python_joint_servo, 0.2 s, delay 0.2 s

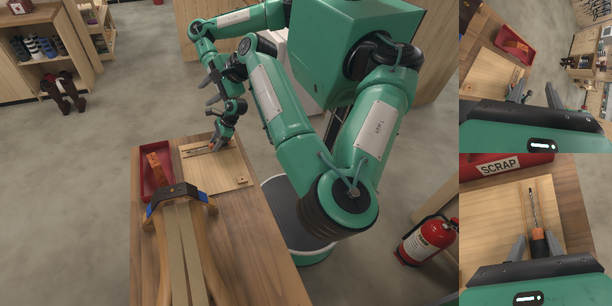R joints 74 28 -121 119 26 -75 -66, 467 -92 33, 50 1 -87, 0 -100 -1, 46. L joints 81 44 -69 136 -119 76 114, 496 61 395, 55 -46 -70, 17 -76 63, 44. Torso joints 775. Base. Camera 583 676 798, -16 -67 -73, -96 26 -3
right.servo_j([1.299, 0.484, -2.115, 2.077, 0.452, -1.306, -1.157])
right.gripper.move(0.046)
left.servo_j([1.416, 0.765, -1.207, 2.374, -2.083, 1.319, 1.986])
left.gripper.move(0.044)
torso.move(0.775)
base.move(0.000, 0.000, 0.000)

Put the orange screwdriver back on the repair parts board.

right.servo_j([1.375, 0.503, -2.075, 2.219, 0.486, -1.429, -1.142])
